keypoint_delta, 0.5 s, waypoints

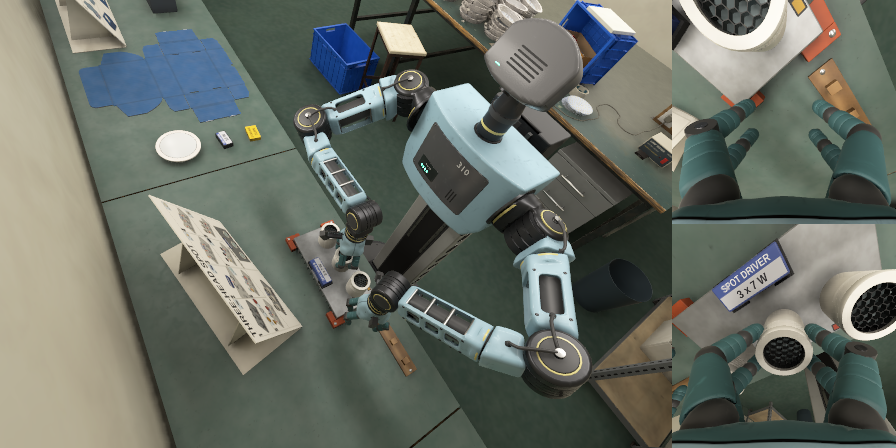R 195 856 421, 0 100 0, 0 0 100, 41, tips 19 -28 131, 19 29 131, -19 29 131, -19 -29 131. L 248 868 243, -1 100 0, 98 1 -19, 58, tips 19 37 131, 19 -38 132, -19 -38 131, -19 38 131. Base. Camera 944, 17 84 52, 98 -19 0

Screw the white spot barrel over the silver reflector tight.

R501500501457501542543501455t500510498i500484496m500484496r500516496 L499500500498499501507500499t500501500i500500500r500500500 B500500500
